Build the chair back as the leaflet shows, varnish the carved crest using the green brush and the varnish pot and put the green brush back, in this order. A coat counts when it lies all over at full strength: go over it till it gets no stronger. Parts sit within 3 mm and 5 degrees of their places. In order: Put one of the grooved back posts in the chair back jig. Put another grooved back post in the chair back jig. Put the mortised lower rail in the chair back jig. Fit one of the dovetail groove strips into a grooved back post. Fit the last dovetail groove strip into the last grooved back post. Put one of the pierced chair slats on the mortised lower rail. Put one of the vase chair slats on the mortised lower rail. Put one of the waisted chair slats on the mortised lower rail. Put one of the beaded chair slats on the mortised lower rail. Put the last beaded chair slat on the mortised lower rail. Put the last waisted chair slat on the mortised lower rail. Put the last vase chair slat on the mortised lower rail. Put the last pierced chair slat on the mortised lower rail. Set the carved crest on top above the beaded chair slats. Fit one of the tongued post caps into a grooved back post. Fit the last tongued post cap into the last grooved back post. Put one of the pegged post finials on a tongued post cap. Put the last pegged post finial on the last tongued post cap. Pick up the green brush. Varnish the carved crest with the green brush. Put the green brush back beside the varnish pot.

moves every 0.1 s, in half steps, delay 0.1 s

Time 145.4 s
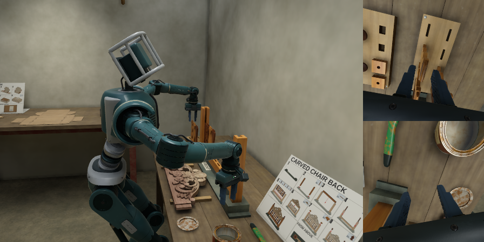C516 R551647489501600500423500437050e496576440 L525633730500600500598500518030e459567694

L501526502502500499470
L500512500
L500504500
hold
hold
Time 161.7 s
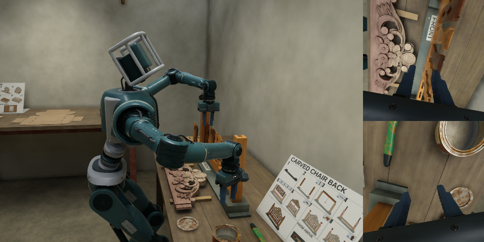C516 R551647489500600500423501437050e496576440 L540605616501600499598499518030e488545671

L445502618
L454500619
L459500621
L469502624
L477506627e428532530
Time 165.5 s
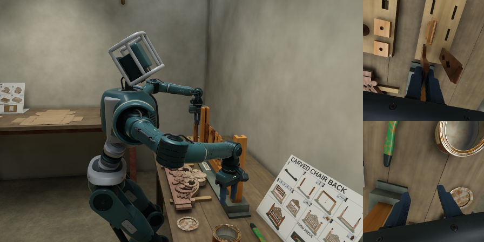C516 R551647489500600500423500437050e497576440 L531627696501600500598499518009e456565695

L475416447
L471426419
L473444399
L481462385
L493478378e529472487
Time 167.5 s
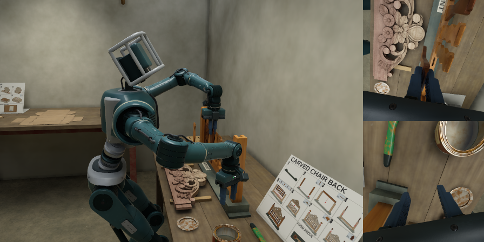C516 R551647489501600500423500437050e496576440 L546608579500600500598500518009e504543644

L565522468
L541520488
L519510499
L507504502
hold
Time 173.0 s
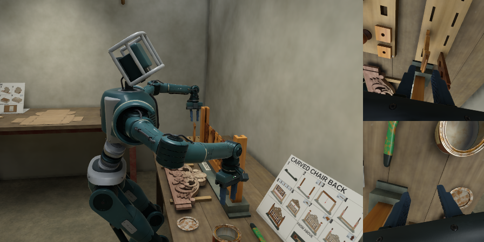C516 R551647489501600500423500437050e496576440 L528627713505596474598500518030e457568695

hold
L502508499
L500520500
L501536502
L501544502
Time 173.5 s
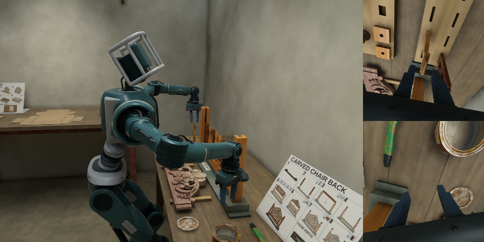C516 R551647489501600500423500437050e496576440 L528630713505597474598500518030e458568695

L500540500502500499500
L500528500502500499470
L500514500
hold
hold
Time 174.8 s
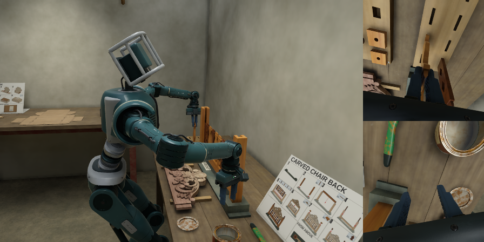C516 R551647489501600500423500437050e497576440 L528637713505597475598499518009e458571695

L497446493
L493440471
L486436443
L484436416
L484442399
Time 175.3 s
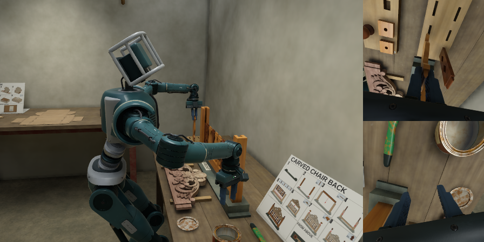C516 R551647489500600500423500437050e497576440 L527622706506597475598499519009e453567696

L486450387498500501500e471490503
L488456382e489486500
L495464382e501482497
L500468380
L505474376
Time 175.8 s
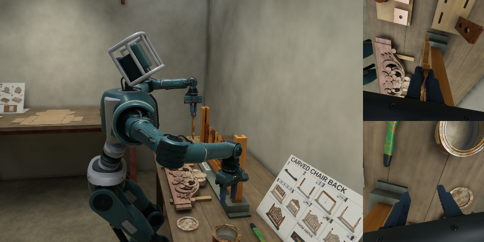C516 R551647489500600500423500437050e496576440 L524609677506597475598499519009e447564696

L510478376
L511482375
L512486377e556468478
L515490378e564464471
L518492375e573460461
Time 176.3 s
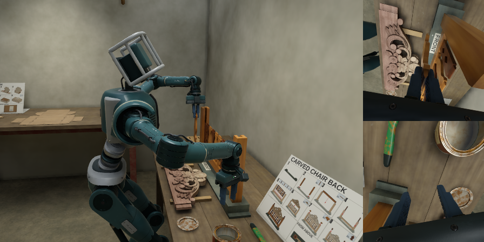C516 R551647489501600500423500437050e497576440 L527603643505597475598499519009e458557693

L518496375e576464453
L518498377e578468446
L521502378e580472436
L522504375e579472428
L523508377e576478421
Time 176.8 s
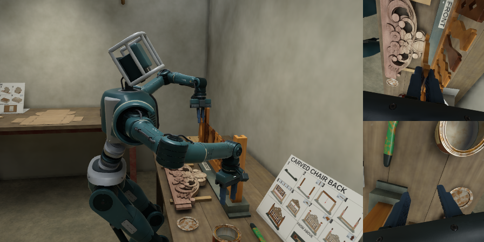C516 R551647489501600500423500437050e497576440 L532602610505597475598500518009e480547679

L528508380e572484414
L534510379e570492404
L540512381e564498400
L553516387e560510395
L566518399e552520396
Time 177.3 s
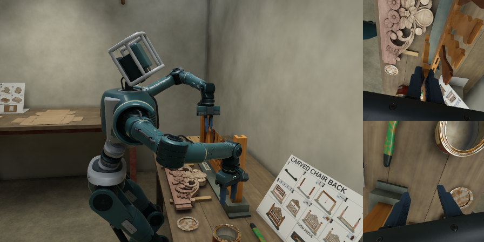C516 R551647489501600500423500437050e497576440 L540605577505597475598500518009e499544654

L577522423e543530406
L581522445e533536419
L565522468e521532444
L539520489
L519512499
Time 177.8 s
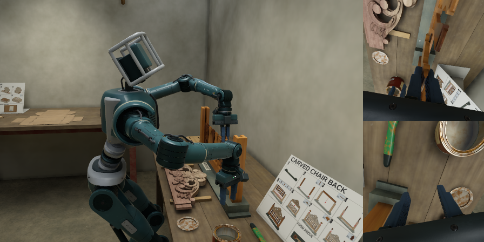C516 R551647489500600500423500437050e496577440 L558610558504597475598500518009e510551631

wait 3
L501500502
hold
L501500502
hold
L501500502
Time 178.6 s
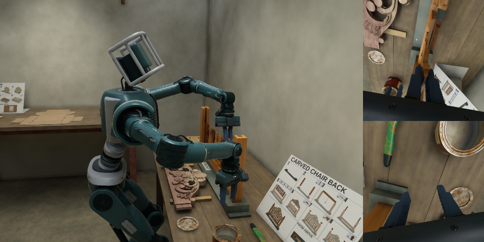C516 R551647489501600500423500437050e496576440 L561612558505597475598500518009e511552630

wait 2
L500508500
L503516501
L503524501
L500528500
L500530500
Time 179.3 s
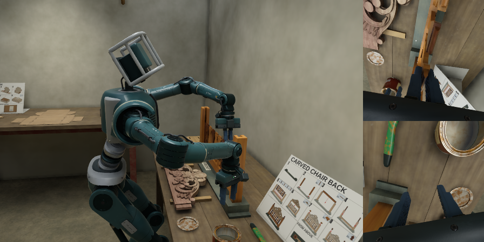C516 R551647489501600500423500437050e496576440 L561615558505597475598500519009e511554630

L500526500
L500514500
hold
hold
L500504500500500500517
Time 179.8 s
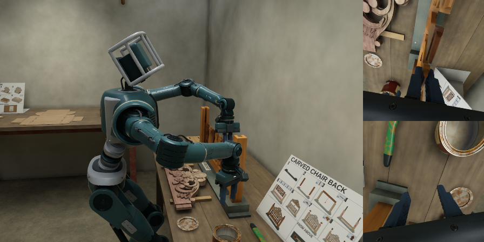C516 R551647489501600500423501437050e496576440 L561620558505597475598500519009e512556630

hold
hold
hold
hold
hold
L500492500
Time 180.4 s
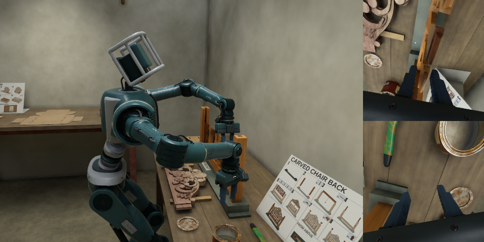C516 R551647489501600500423500437050e496576440 L561620558505597475598500519026e512557630

L500478500
L500460500
L500446500
L501448508500500500504
L502462521
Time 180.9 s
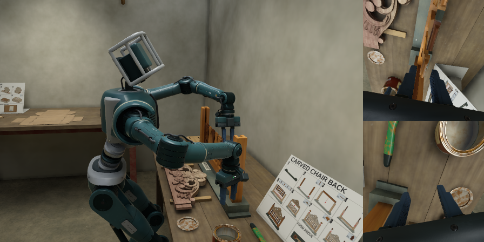C516 R551647489501600500423500437050e496576440 L561611558505597474598499518026e511553630

L504474548
L505484580
L507486605e477490578
L506488616
L508488619
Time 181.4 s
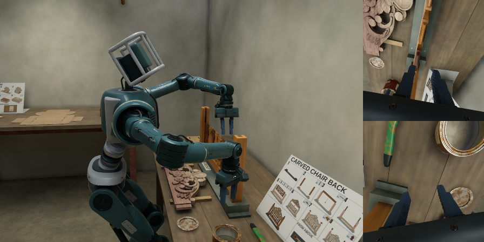C516 R551647489501600500423501437050e496576440 L562605578506596474598499519030e507550643

L508490624
L508490624
L508490624
L505492623e464506555
L503496623e462506551
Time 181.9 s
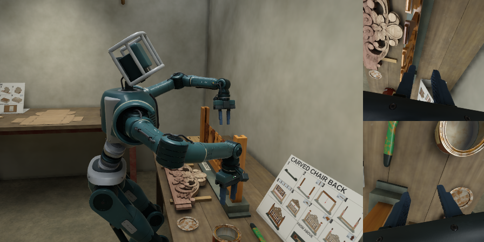C516 R551647489501600500423500437050e496576440 L564602611506596474598499518030e498551663

L500498622e464510546
L499502625e467512541
L497506624e468516538
L492510623e469516536
L489516620e471516531
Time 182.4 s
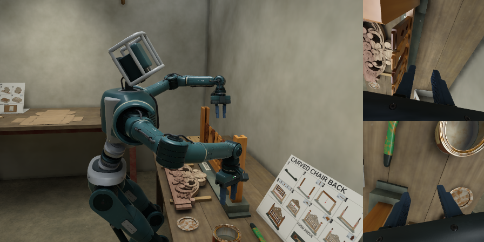C516 R551647489501600500423501437050e496576440 L563602645505596474598499518030e488555675

L486520619e476520527
L481526617e473518525
L476532615
L472542614
L467550607
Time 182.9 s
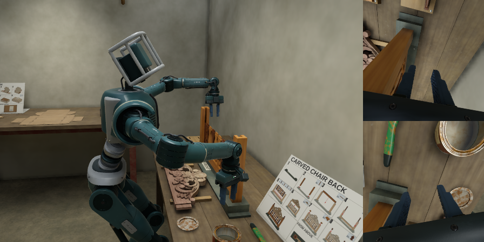C516 R551647489501600500423501437050e496576440 L557609678506596474598499518030e480560683

L466558595
L469564579
L476560554
L486546531
L494526511
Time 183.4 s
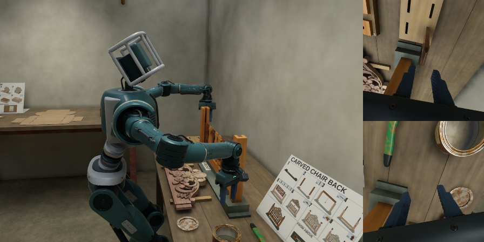C516 R551647489501600500423500437050e496576440 L549625698505597474598499518030e475568687

L499510503500500500500
hold
hold
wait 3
L499500498
hold
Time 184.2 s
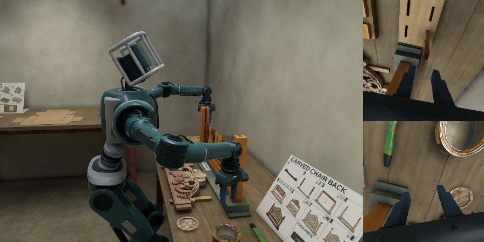C516 R551647489501600500423500437050e496576440 L548627699505597474598499518030e475569688

hold
hold
L500510500
L500522500
L498536501
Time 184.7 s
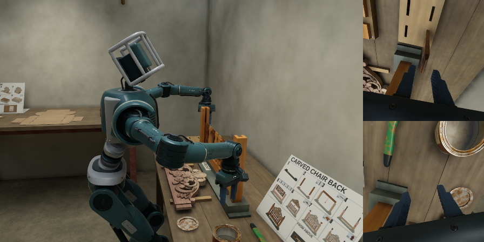C516 R551647489501600500423500437050e497576440 L548629699505597474598499518030e475570688

L498544501
L501538502
L501528502500500500470
L500514500
hold
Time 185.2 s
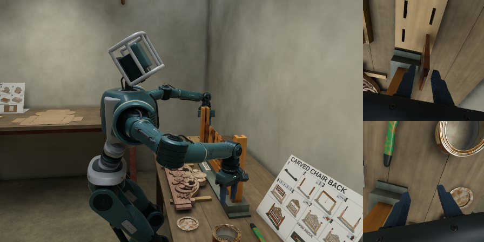C516 R551647489501600500423500437050e496576440 L548638699505597474598500518025e476574687

hold
hold
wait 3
L500498500
L500486500
L500472500
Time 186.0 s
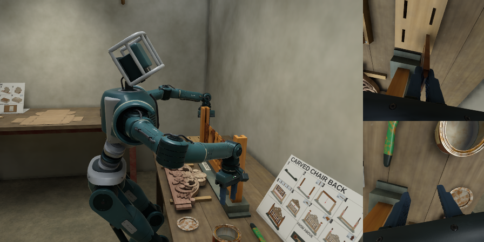C516 R551647489501600500423500437050e496576440 L548638699505597474598500518009e476574687

L500460500
L503456497
L518458480e509476490
L535462458
L552464435
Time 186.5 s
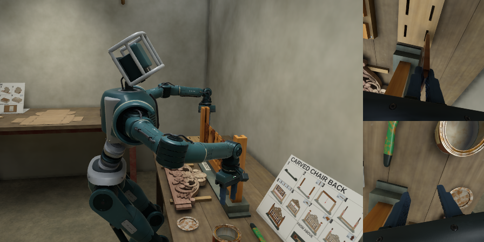C516 R551647489501600500423500437050e497576440 L550628698505596474598499518009e476569687

L561464414
L560466399
L554470395
L545474390
L537476385
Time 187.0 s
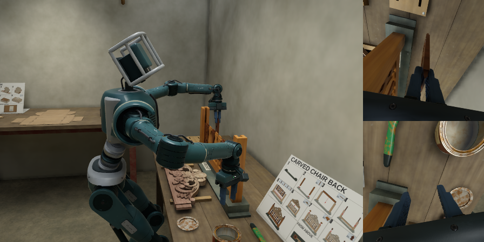C516 R551647489501600500423500437050e496576440 L565619674505597474598500518009e488565678

L531478381e531480464
L524480381e530478462
L522484380e529482459
L517486379
L515488380
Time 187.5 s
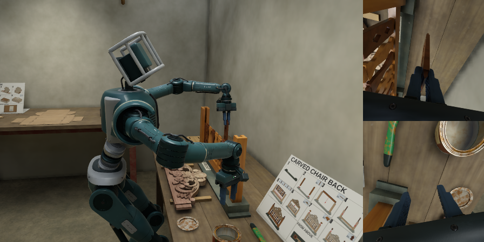C516 R551647489500600500423500437050e497576440 L574613642505597474598500518009e497560668

L515488378
L514490376
L510492378
L510494376
L508496379
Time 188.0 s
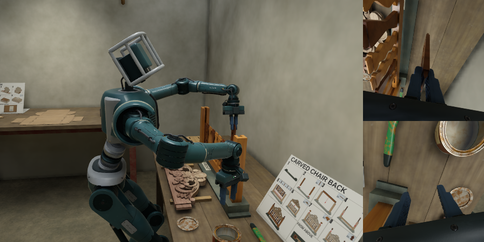C516 R551647489501600500423500437050e496576440 L578610609505597474598500518009e506558652

L506498377e523494416
L503498374
L495496377
L487500378
L473500382
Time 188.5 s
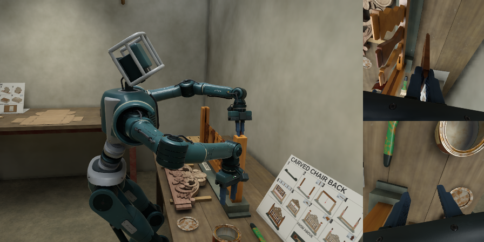C516 R551647489500600500423500437050e496577440 L579610575505597474598500518009e512558628

L459500389
L446500405
L440504423
L453508452
L469512476
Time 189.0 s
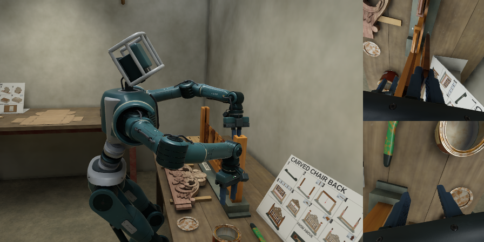C516 R551647489501600500423500437050e496577440 L568610547505597474598500518009e512556615

L486508491
hold
L500500500
hold
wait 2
L501508502
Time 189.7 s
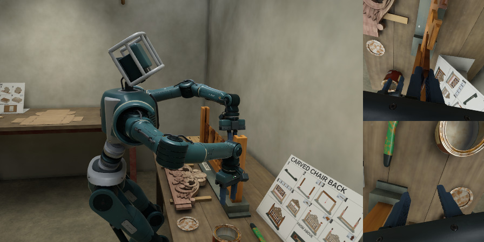C516 R551647489501600500423500437050e496577440 L564612544505596474598500518009e512556615

L501516502
L501524502
L501528502
L500528500
L500524500
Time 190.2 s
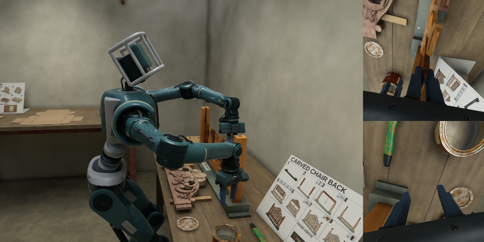C516 R551647489501600500423500437050e496577440 L564617544505596474598500518009e513558615

L500514500
hold
L500502500
hold
L500502500500500500517
hold
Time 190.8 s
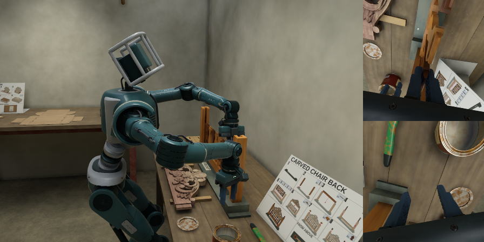C516 R551647489501600500423500437050e496577440 L564620544505596474598500518009e513559615

hold
hold
R498498501500500500540 L500498500
R491490505500496500540 L500484500
R485478512500490500540 L500468500500500500540
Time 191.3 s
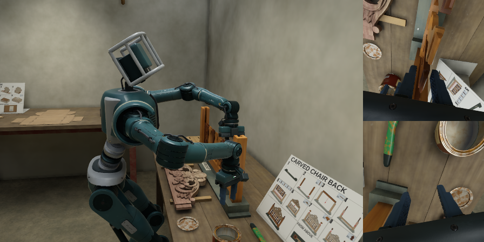C516 R551647489500600500423500437051e496577440 L564620544505596474598500518026e513559615

R477464518501472497540 L500450500500498500540
R470458522502454495540 L499442503500500500540e491466499
R470458522502444495500 L491452516502500499540
R474464521503440497500 L482472537502500499540
R476468520503436497500 L469486570503500501540
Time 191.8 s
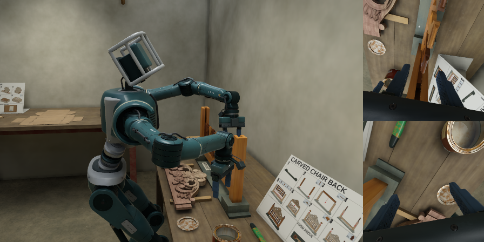C516 R545638494504600502446503416096e493575438 L563608545505597475598499518054e511552616

R478466519502436495500 L458492596503500501540
R478466519502438495500 L449494610503500501538
R478468519502438495500 L444496616505500502500
R478468519502438495500 L445498618e452480609
R476466520502436495500 L443500619505500502500e443484608
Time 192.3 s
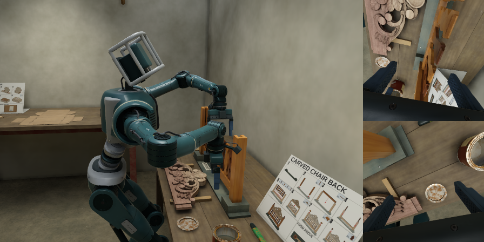C516 R538629499506600506503506400109e489574436 L551605570505597477598499519099e505546644

R475466518500438496500 L443504619e439496603
R477468518500438496500 L445506618503500503500e433504597
R476468520503436497500 L446506620503500503500
R476466520503436497500 L444506621505500502500
R475466518502438495500 L445510618
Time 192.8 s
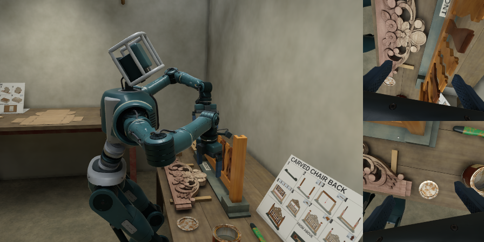C516 R532619504505599511559506420109e488573436 L536606602505598479598499519110e487545672

R475468518502438495500 L446512615e408528572
R475468518503438497500 L450512610503500503500
R476468520503436497500 L454510602
R477468518502438495500e506486504 L466508573503500501500
R475466518502438495500 L480504547
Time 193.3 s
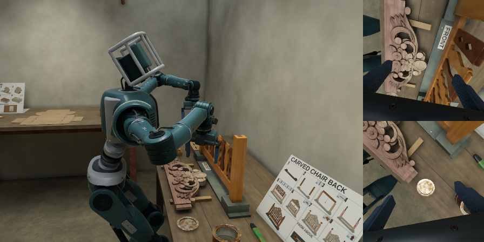C516 R525610510502599516594504467109e489571436 L521609632504598482598500519110e462553690

R472460522502440495500 L491502521
R468458523503446497500
R471462520501466497500
R478472515500484500500
R490486508
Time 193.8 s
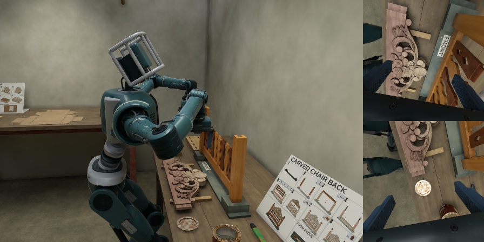C516 R517600515498598517599499516109e492567438 L519609638504598482598500519110e457556693

hold
R500500500
R500500500500500500500
R500502500
R500506500 L500506500
R500514500e497512499 L500514500e500510500
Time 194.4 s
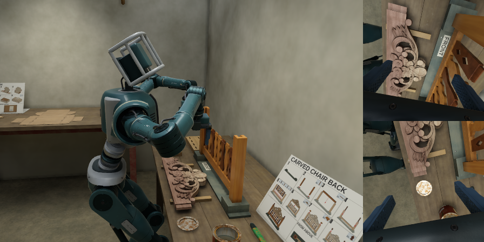C516 R516598516498598517598499518109e494566439 L519609638504598482598500519110e457556693

R500524500e500524500 L501524502e499524498
R500534500e500536500 L501534502e500536500
R500540500e500540500 L500542500e500538500
R500550500e497544499 L500550500e500542500
R500552500e497546499 L500552500e500546500
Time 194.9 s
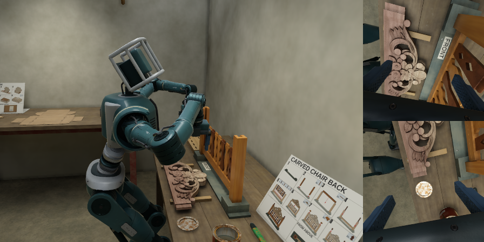C516 R516606516497598517598499518109e493573439 L519617638504598482598500519110e457563693

R500548500e499546498 L500548500e500546500
R500544500e500544500 L500544500e500544500
R500542500e500544500 L500542500e500544500
R500542500e500542500 L500540500e500544500
R500544500e500544500 L500542500e500544500
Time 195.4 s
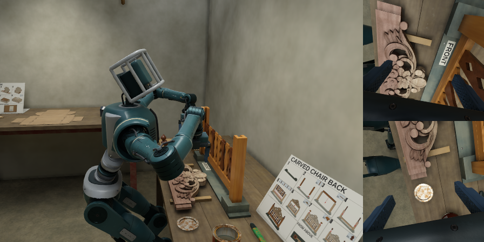C516 R516619516498598517598499518109e493586439 L519630638504598483598500519110e457575693

R500542500e500544500 L500542500e500542500
R500544500e500544500 L500544500e500544500
R500544500e500544500 L500544500e500544500
R500542500e500544500 L500544500e500544500
R500542500e500544500 L500544500e500544500
